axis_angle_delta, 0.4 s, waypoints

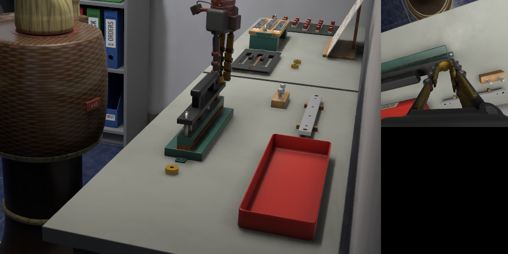R 514 150 119, 1 0 -100, 0 100 0, 27. Base. Camera 1202 -1258 574, -45 82 -36, 87 49 5

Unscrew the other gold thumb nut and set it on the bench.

position: -0.2 0.0 0.0; rotation: -0.02 0.00 1.00 55.7; gripper: 1.8
base: 0.0 0.0 0.0
